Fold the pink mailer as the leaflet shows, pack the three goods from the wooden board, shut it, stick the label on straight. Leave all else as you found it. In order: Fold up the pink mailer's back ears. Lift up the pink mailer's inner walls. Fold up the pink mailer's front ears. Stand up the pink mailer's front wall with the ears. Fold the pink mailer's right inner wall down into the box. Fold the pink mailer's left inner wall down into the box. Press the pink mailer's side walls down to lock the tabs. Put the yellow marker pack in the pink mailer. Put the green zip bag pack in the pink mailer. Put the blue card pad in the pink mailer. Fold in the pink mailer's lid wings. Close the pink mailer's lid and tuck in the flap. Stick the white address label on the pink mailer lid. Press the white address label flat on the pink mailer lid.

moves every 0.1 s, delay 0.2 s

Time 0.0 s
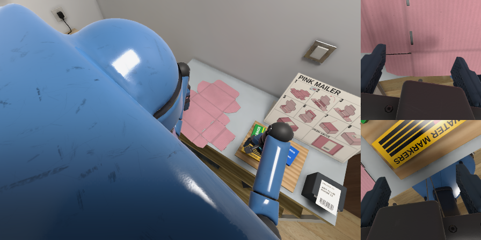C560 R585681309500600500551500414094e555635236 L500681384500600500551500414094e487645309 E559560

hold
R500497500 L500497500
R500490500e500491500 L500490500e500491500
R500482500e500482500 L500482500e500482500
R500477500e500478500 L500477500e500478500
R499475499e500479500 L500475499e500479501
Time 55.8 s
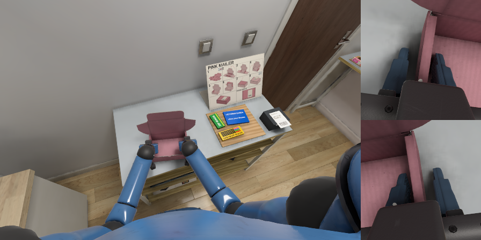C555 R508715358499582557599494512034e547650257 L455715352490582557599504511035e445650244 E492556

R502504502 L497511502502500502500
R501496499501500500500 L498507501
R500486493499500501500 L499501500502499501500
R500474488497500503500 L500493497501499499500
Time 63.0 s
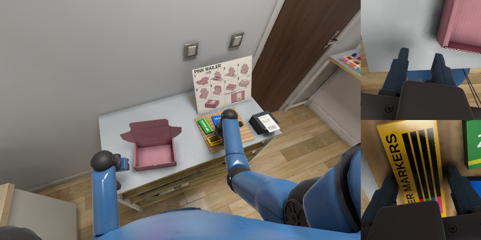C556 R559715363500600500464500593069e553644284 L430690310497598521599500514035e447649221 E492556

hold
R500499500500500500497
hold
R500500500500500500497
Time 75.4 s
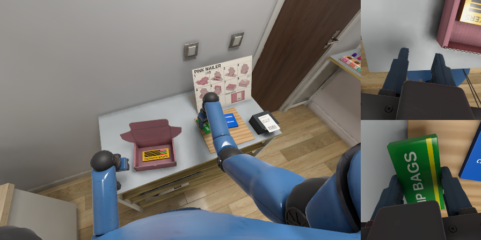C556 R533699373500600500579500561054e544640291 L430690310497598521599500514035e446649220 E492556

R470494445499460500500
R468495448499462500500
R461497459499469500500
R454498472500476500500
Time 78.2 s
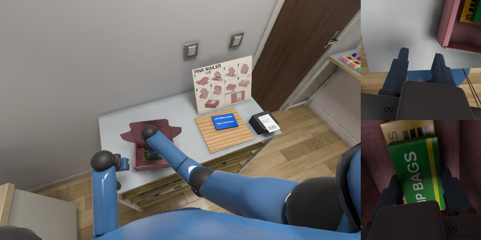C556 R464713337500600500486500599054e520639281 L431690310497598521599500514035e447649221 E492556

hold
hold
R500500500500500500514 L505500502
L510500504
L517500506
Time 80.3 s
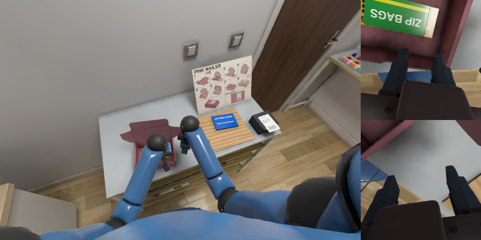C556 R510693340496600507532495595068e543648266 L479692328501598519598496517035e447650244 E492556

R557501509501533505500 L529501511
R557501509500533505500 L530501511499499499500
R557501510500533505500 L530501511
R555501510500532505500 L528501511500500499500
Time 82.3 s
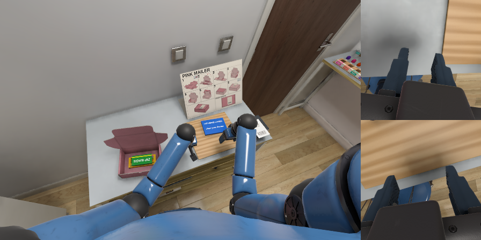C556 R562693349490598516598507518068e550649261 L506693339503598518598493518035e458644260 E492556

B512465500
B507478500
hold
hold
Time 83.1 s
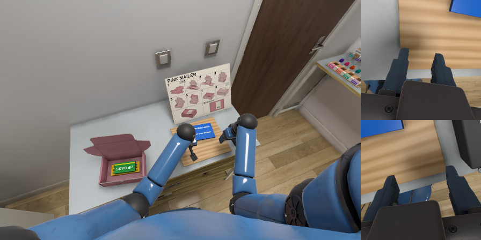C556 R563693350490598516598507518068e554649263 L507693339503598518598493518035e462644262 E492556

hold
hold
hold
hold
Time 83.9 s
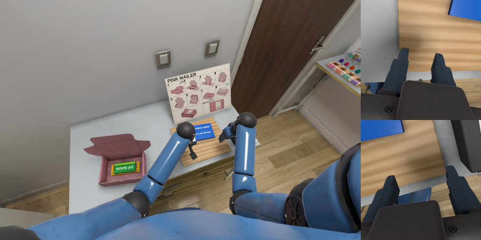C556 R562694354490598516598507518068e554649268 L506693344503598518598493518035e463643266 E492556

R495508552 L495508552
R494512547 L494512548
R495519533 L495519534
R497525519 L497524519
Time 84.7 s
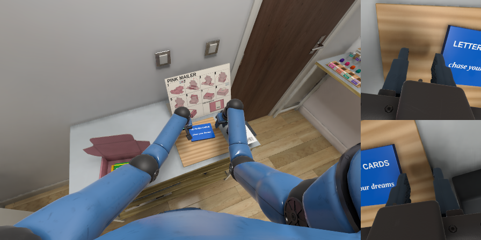C556 R559707380490598515598507518035e555640292 L503707370503598518598494518035e469627289 E492556

hold
hold
R499501499 L500501499
R499502499 L501503499
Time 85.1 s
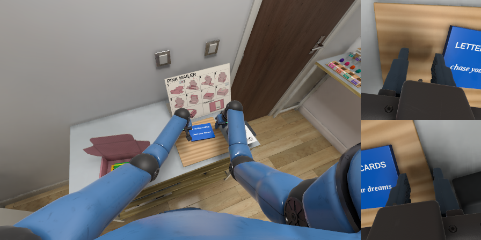C556 R559708380490598515598507518035e556640292 L503708370503598518598493518035e469627289 E492556

R499504498 L501505498
R499506498 L501507499
R498509499 L501510499
R498510500501500500500 L502510499
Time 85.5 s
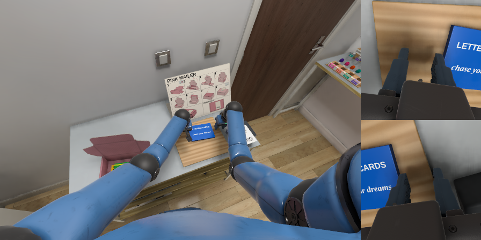C556 R558710380490598515598507518035e555640292 L503710369503598518598493518035e469627290 E492556

R498509499 L502509500
R497507499 L503506501
R496504499 L504504500
R496501499 L505501500
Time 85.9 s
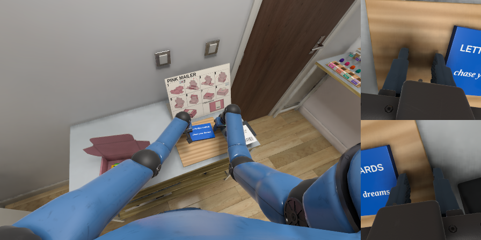C556 R557714379490598516598507518035e555640292 L504714369503598518598493518035e471624293 E492556

R495500498 L505500501
R495500499 L505500501
R497499499 L504498500
R497496499 L504496500500500499500
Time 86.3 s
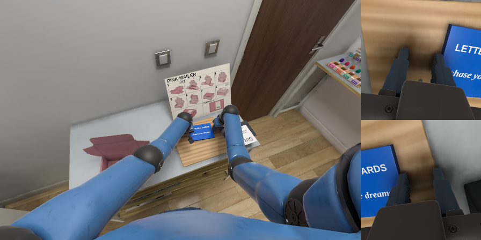C556 R556715379490598516598507518034e554640292 L506715370503598518598494518034e473620295 E492556

R496492499 L503491501
R495488497 L502487499
R493484492 L500483494
R490481486 L496480488
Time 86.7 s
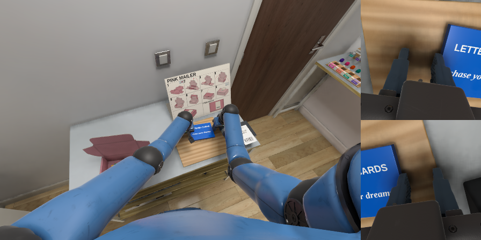C556 R555712378491598516598506518033e554641290 L506712369503598518598494518033e472624292 E492556

R486479480 L492477482
R482478475 L489476477
R480480469499500501500 L487478471501501499500
R477483464 L484481467
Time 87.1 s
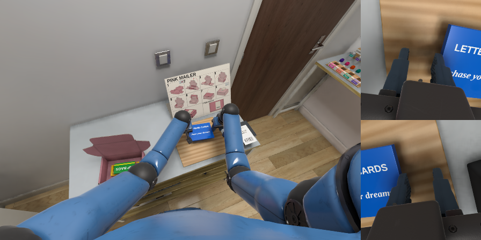C556 R551703371491598517598506518033e552645281 L502703362503598518598494518033e466635280 E492556

R474487459499501501500 L481486462500501499500
R471490454 L478489457500502499500
R470492451500501502500 L476491454
R469493450500501502500 L476492454500502498500
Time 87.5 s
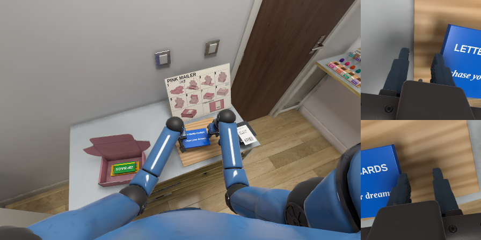C556 R541697354492598516599505516033e550649265 L492697345503598518598494517033e457645262 E492556

R468494451 L475493455
R466494455499500502500 L473493458500501499500
R461495464499501502500 L468494466500501499500
R455497473 L461496476
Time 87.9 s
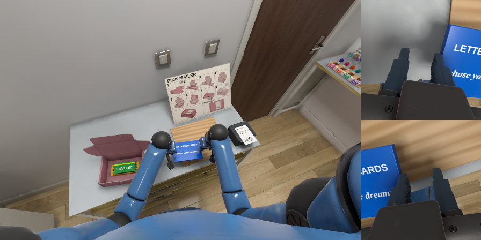C556 R531694336493598517599505515033e551650251 L481695328503598518599494515033e449649248 E492556

R448499482 L455498484
R443500489 L450499490
R442499493 L448499493
R442499493 L449499494
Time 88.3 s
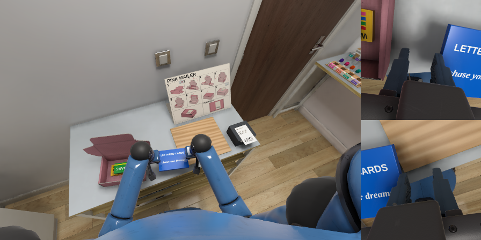C556 R509694325493598517599505513033e552650247 L459694318504598518599494514033e443650230 E492556

R441499492 L449499493
R441498492 L448499493
R441498493 L448499493
R442499493 L449499493
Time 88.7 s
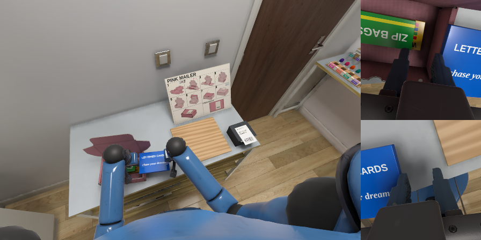C556 R488694322493598517599505513033e547650254 L438694315504598518599494514033e445650227 E492556

R444498493 L451499493
R447498493 L454499494
R453498494 L460500495
R461498495 L468500495
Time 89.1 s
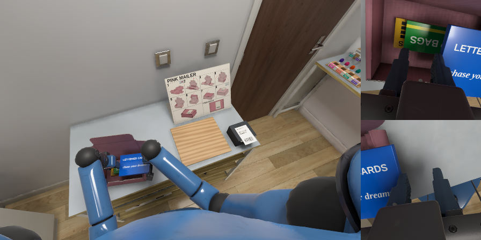C556 R462694319493598517599505513033e531647264 L413693312504598518599493514033e446650231 E492556

R471498496 L478499496
R480498497 L488499497
R489497498 L496499498
hold
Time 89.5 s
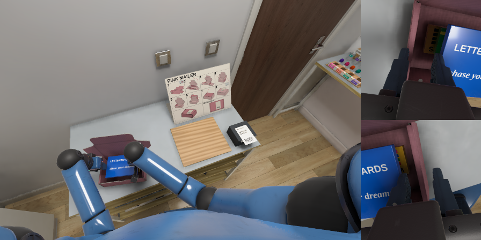C556 R451694317493598516599505513033e523644267 L401694311504598518599494514033e444650235 E492556

R496498500
hold
L503500500
R496499501 L503501501
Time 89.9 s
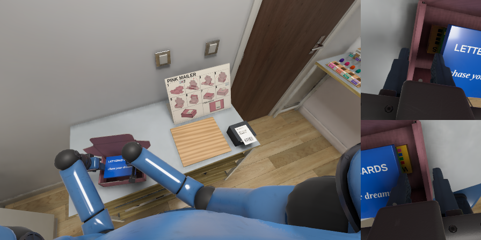C556 R450694317493598516599505513033e522644267 L400693310503598518599494515033e443650235 E492556

R496501502 L503502502501501499500
R495503503 L503505503
R495506505 L503508505
R496510505 L503512505
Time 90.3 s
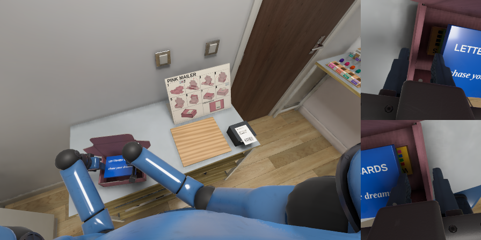C556 R450695318493598516599505513033e523644267 L400694311503598518599494514033e443650236 E492556

R495514504 L503516505
R495517503 L503519504
R496518502 L503519502
R496515501 L503516501
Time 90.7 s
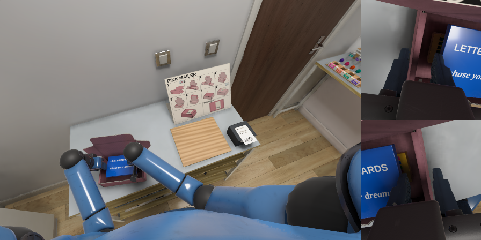C556 R450702320493598516599505513033e522643268 L400702313503598518599494514033e443650237 E492556

R496511501 L504513501
R497507500 L503509500
R497504500 L503505500
R499501500 L501502499
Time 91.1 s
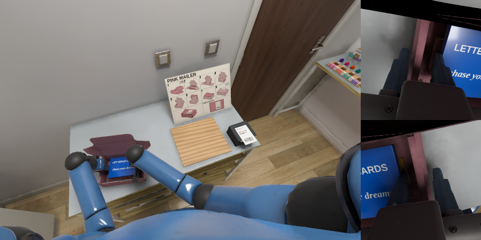C556 R450708321493598516599505513034e521643268 L400708314503598518599494514034e443650237 E492556

R501500500 L499501499
R502498500500500501500 L497499499
R504493500 L496495499
R504484498 L498490499
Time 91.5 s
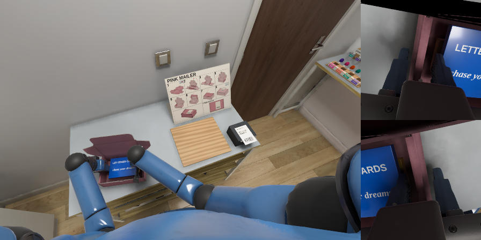C556 R450708321491598516599506514035e522644268 L399708314504598519599493514035e442650237 E492556

R504476495500499500500 L500486497
R512472494500496501500 L500481495
R524472495501491502500 L502477493500502499500
R540477501501485504500 L509475494500506498500
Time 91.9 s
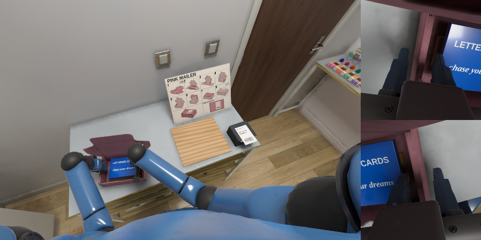C556 R453698319490598516598508516035e526645266 L398702313504598519599493514035e443650237 E492556

R554482506502479506500 L517476496502512497500
R562486508503476507500 L527480501504519496500
R564487509504475507500 L536483504505525494500
R564487510506475507500 L540484505506529493500
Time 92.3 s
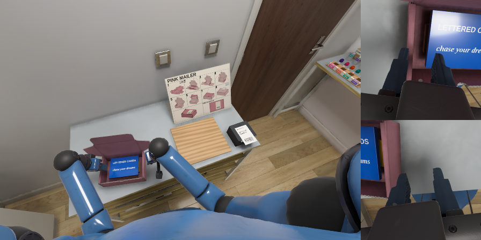C556 R475690321477596514588515544035e544650257 L405692311512597520599489495035e444650235 E492556

R564488510507475507500 L540484506508530493500
R564488510508475507500 L540484506510529493500
R563487510508476507500 L540484506511528493500
R562487510509477507500 L539485506512527493500
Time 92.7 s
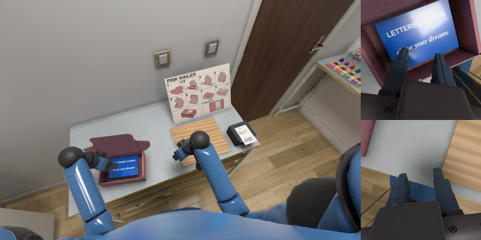C556 R503684325460591512563518575035e552650245 L423685314531593522586483451035e444650234 E492556

R557489509509479507500 L536486506512525494500
R544492507507484505500 L527489504510518495500
R529495505505490503500 L517493502507511497500
R514497503503495501500 L508496501503506498500
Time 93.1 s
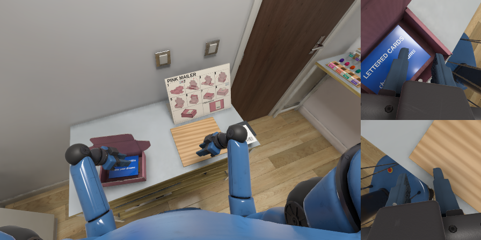C556 R526679328448585508536513593035e550650247 L438679316547585523561488422035e444650233 E492556

hold
R500500500
hold
hold
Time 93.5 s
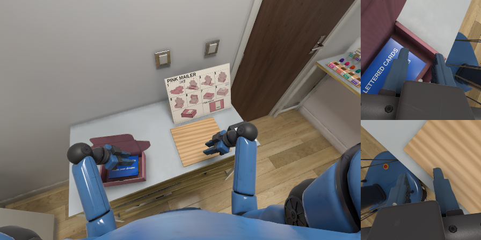C556 R530678329447584508531511594035e550650248 L441678316550584523556489418035e445650233 E492556

hold
hold
R501500501 L501500500
hold
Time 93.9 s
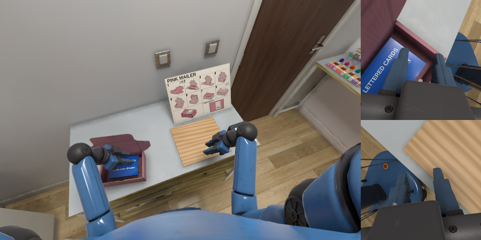C556 R530678329447584508531511594035e550650248 L441678316549584523556489418035e444650233 E492556

L500500500
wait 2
B500501500
B498506500
B495514500
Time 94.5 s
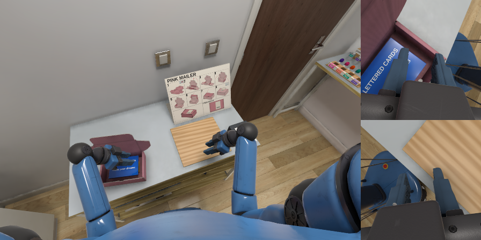C556 R530678329447584508531511594035e550650248 L441678316549584523556489418035e445650233 E492556

B492522500
B490529500
B489535499
B487539499
